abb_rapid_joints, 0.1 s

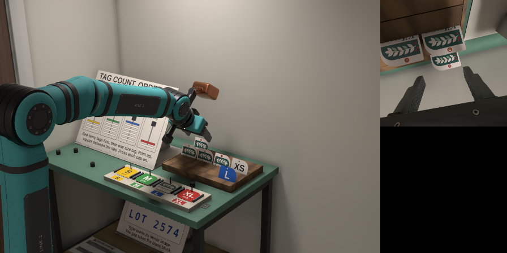R joints -14 -1 110 11 26 -7, 761 198 91, 67 25 -70, -28 96 8, 67. Camera -355 -1072 786, 60 71 -37, 76 -65 -2
MoveAbsJ [-14.4,-1.1,110.1,10.5,26.0,-7.4], vmax, fine, tool0;
g_MoveTo 67.3;

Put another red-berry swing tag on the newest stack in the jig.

MoveAbsJ [-15.1,1.6,109.6,14.3,18.3,-10.7], vmax, fine, tool0;
